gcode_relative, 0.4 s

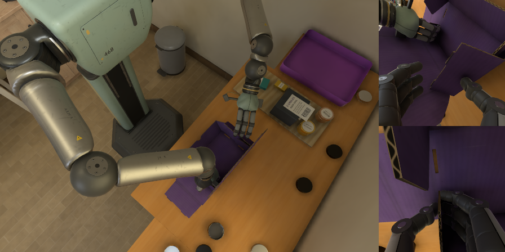R 600 -102 21, 17 1 -99, 4 100 2, 0, tips 0 -11 144, 23 5 143, 0 5 146, -23 4 145. L 573 121 138, 38 -68 -62, -31 54 -78, 63, tips 0 41 145, 23 -40 147, 0 -40 147, -23 -39 147. Base. Camera 618 -241 957, -24 28 -93, 76 66 0

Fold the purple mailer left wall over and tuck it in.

T1 G91 G1 X-0.3 Y0.3 Z0.2
T2 G91 G1 X-28.3 Y70.9 Z0.5 A1.7 B4.3 C6.1 S62.1
